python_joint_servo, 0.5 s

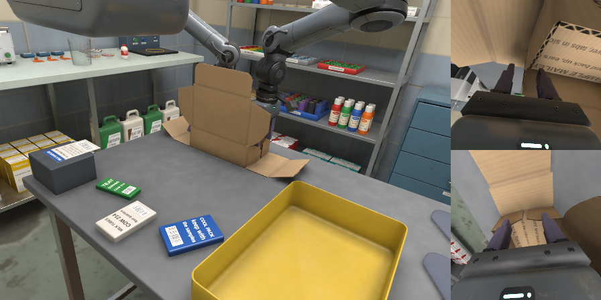R joints 78 24 -108 93 -68 -13 68, 444 -105 82, 2 1 -100, -100 -2 -2, 63. L joints 77 11 -120 65 -73 26 -32, 400 124 45, -51 1 -86, 6 -100 -5, 47. Torso joints 528. Base. Camera -306 -511 451, 73 52 -45, 61 -79 7
right.servo_j([1.364, 0.413, -1.876, 1.629, -1.180, -0.224, 1.182])
right.gripper.move(0.063)
left.servo_j([1.343, 0.184, -2.093, 1.140, -1.278, 0.457, -0.552])
left.gripper.move(0.047)
torso.move(0.528)
base.move(0.000, 0.000, 0.000)

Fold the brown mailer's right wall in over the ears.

right.servo_j([1.362, 0.410, -1.874, 1.621, -1.185, -0.211, 1.187])
right.gripper.move(0.064)
left.servo_j([1.323, -0.004, -2.272, 0.910, -1.343, 0.648, -0.589])
left.gripper.move(0.006)
